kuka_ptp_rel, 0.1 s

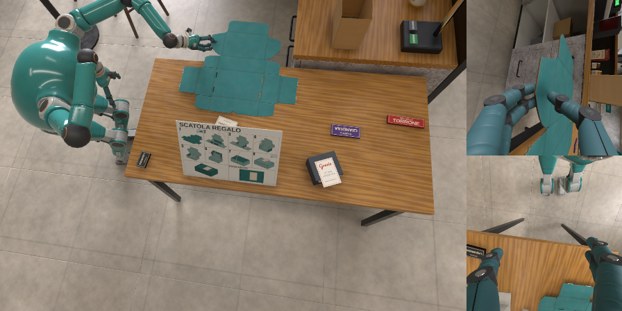R joints 148 75 -73 125 129 -97 -3, 346 -136 178, 0 0 -100, 0 100 0, 126, tips 0 -75 146, 12 74 147, -12 74 147. L joints 120 55 -94 86 -146 66 87, 780 199 22, 83 24 -50, 52 -1 86, 12, tips 0 13 145, 12 -19 147, -12 -14 147. Torso joints 314. Base. Camera 943 -912 1364, -6 34 -94, 100 -5 -8

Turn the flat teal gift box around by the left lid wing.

L: GRIP(9.9)
L: SET_thumb({thumb_x 0.0, thumb_y -1.2, thumb_z 0.0})
